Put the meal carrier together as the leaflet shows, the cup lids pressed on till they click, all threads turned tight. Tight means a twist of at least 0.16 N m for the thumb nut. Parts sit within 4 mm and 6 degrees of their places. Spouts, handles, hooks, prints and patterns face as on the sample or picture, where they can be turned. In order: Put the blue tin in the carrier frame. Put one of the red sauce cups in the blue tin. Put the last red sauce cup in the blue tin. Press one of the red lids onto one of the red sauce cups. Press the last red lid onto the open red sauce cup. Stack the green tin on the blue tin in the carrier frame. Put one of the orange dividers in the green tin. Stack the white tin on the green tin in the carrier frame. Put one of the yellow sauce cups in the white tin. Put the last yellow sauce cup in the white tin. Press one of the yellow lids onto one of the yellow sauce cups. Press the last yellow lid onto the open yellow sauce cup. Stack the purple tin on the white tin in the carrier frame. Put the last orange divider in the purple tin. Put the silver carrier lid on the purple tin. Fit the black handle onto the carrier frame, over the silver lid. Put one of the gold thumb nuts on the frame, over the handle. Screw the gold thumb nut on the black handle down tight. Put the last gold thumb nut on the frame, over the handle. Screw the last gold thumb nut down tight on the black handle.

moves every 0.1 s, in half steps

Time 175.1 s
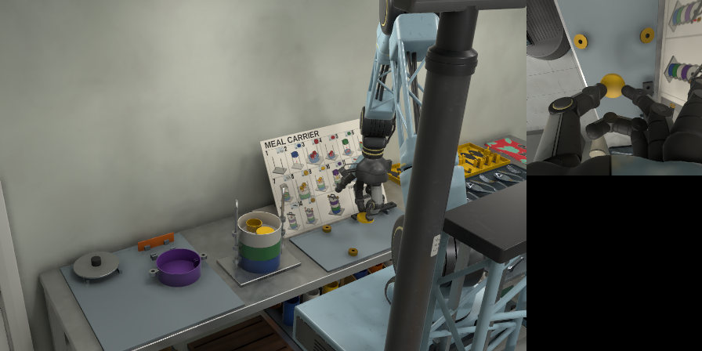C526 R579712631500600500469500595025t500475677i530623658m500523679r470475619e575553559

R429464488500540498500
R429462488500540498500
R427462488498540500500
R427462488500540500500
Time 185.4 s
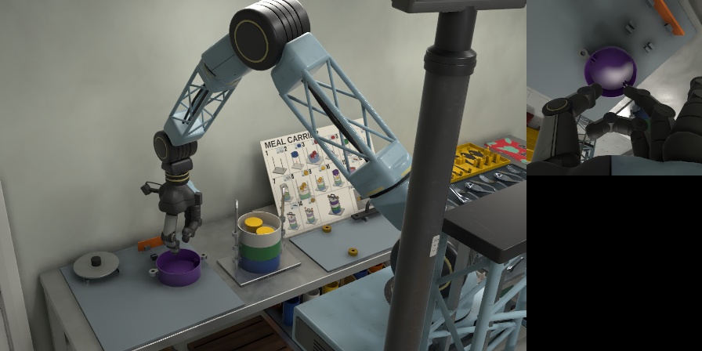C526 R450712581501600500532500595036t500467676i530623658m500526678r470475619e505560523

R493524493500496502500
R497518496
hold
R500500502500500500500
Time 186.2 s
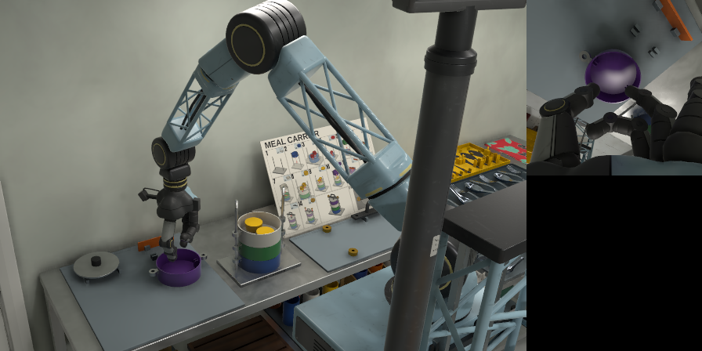C526 R448715580500600500530500595054t500456677i530623658m500534679r470475619e504562524

Rt500471500m500519502
Rt500480499m500520501
Rt500485499m500520500
Rt500488500m500520499
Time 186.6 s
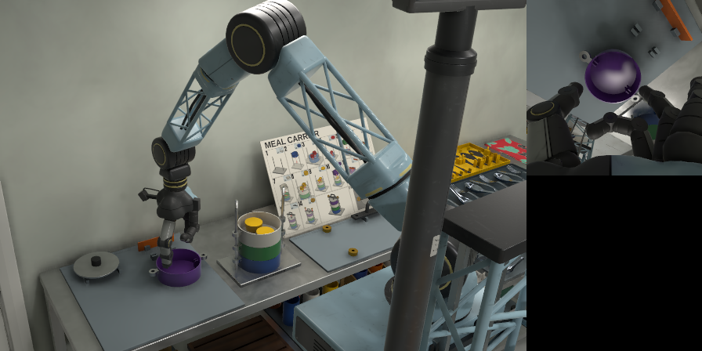C526 R448715580500600500530500595105t500431677i530623658m500559681r470475619e504562524

Rt500490500m500520498
Rt500491500m500516498
Rt500491499m500512498
Rt500491499m500507499
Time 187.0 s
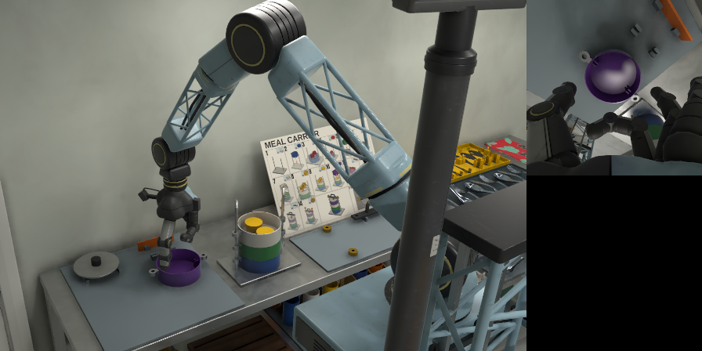C526 R448715580500600500531500595135t500419676i530623658m500578678r470475619e504562524

Rt500493499
hold
hold
R500512498t500499500
R500526498500498500500t500501500
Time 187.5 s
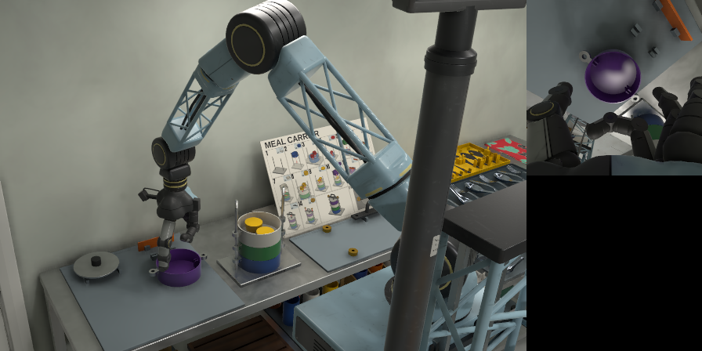C526 R448716580500600500531500595143t500414676i530623658m500580678r470475619e504562524

R498544500
R498552502500498500500
R500548500
R500534500
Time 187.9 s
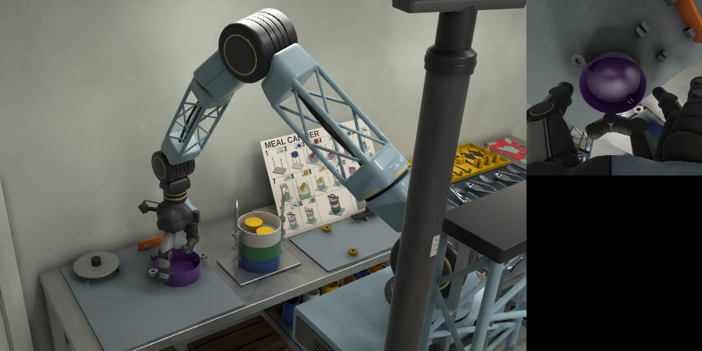C526 R448725580500600500529500596142t500415676i530623658m500580678r470475619e500568527

R502516500
R500506500
R500500500
hold
hold
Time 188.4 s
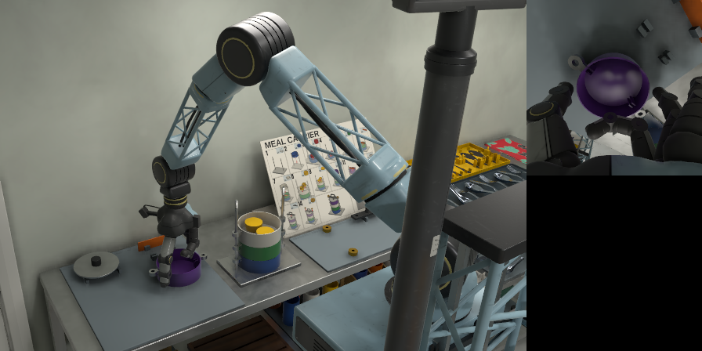C526 R448727580500600500529500596142t500415676i530623658m500580678r470475619e499569528

Rt500513500m500490501
hold
Rt500513500m500491501
Rt500509500m500492500
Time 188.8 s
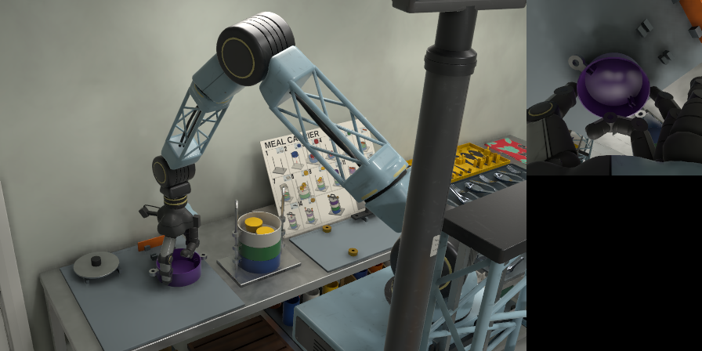C526 R448727580500600500529500596119t500428676i530623658m500570679r470475619e499569528

Rt500509499m500493499
Rt500512499m500494499
Rt500513498m500492499
Rt500512499m500488500
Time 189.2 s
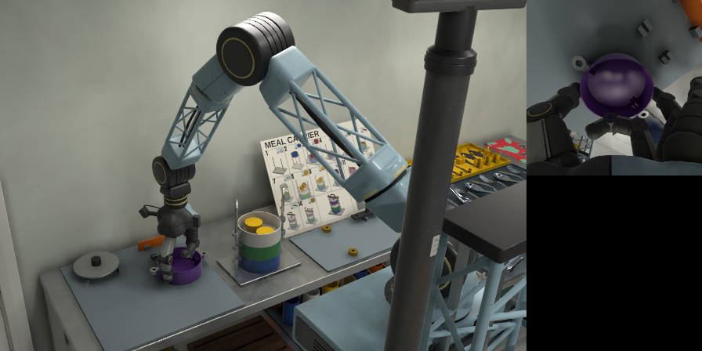C526 R448728580500600500529500596114t500435675i530623658m500572677r470475619e499569528

Rt500508500m500486501
Rt500504503
Rt500502504
Rt500503504
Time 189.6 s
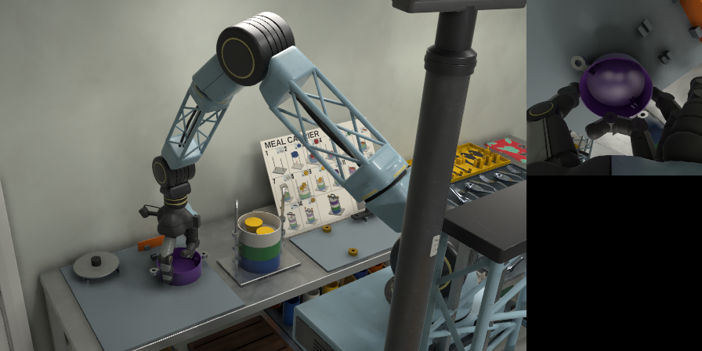C526 R448727580500600500529500596115t500432677i530623658m500570677r470475619e499569528

hold
R500490500
R500472500
R502446502
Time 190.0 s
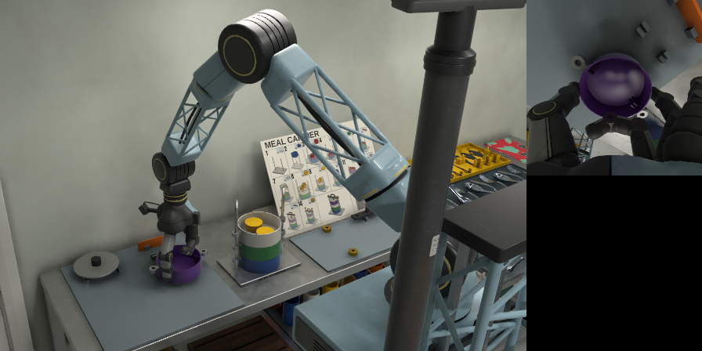C526 R448724580500600500529500596115t500431678i530623658m500569677r470475619e500568527

R509420507
R520402513
R532392523
R541392528
